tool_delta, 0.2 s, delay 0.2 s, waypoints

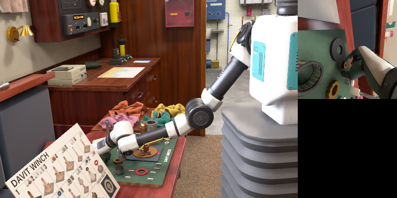R -244 647 1254, -12 81 58, -98 0 -20, 25, tips 15 19 125, 15 75 126, 7 44 74, -10 40 66, -22 39 59. Base. Camera 677, -1 28 96, 100 4 0

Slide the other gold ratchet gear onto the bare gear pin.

R501499501500500500475t500512500i500488500m500500500r500501499l500500500 B500499500
